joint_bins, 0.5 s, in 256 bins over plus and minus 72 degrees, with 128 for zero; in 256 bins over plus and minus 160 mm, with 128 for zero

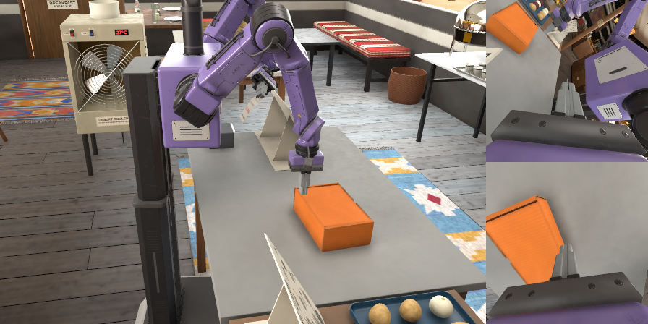R joints 143 15 14 128 -42 -32 -37, 367 -199 159, 0 0 -100, -100 -8 0, 0. L joints 151 13 -36 131 79 -112 92, 256 242 312, -17 -94 -28, -69 -9 72, 0. Torso joints 806. Base. Camera 147 -1373 842, 3 89 -45, 100 -2 1

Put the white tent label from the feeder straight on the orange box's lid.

128 128 128 128 128 128 128 1 127 119 164 121 148 146 138 0 129 128 128 128
